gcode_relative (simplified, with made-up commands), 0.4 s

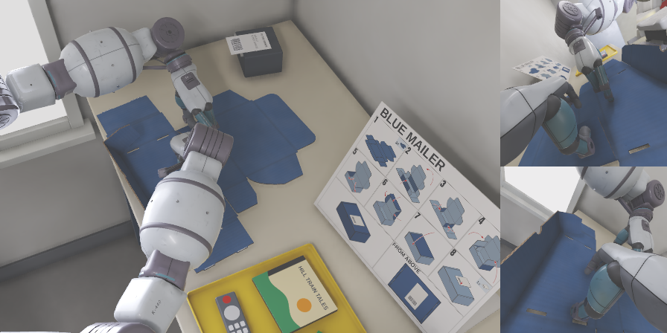R 716 77 22, 0 0 -100, 27 96 0, 52, tips 22 8 153, 21 106 154, 8 54 92. L 812 161 39, 1 -25 -97, 0 97 -25, 29, tips 24 -24 133, 25 -93 135, 8 -54 93. Base. Camera 300 -715 1141, 38 50 -77, 80 -61 0

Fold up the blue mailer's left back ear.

T1 G91 G1 X0.0 Y0.0 Z0.0 A0.0 B0.0 C0.0 S52.7
T2 G91 G1 X1.9 Y37.8 Z27.0 A0.0 B0.0 C0.0 S29.5
T2 M100 (thumb) 0.9 -0.7 0.0
